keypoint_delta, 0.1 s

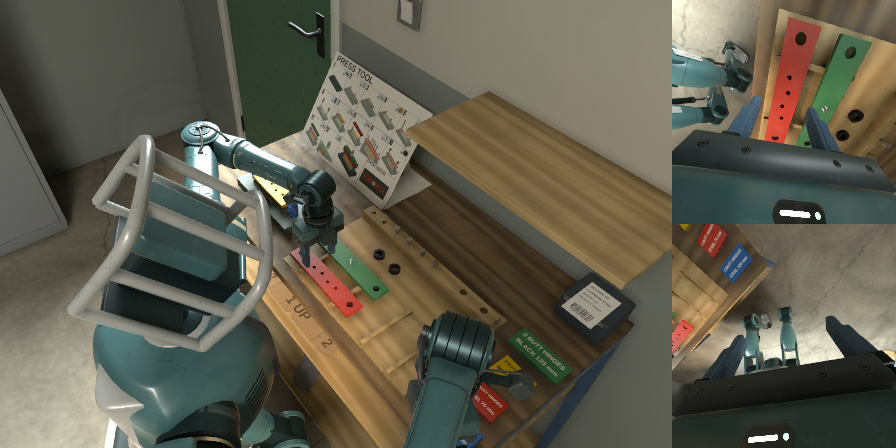R 137 718 322, 0 100 0, 14 0 -99, 110. L -39 951 843, -1 100 0, 81 0 59, 62. Base. Camera 1055, 0 71 70, 100 0 0

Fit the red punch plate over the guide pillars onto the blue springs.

R500500500 L511533492501499500501500500 B500500500
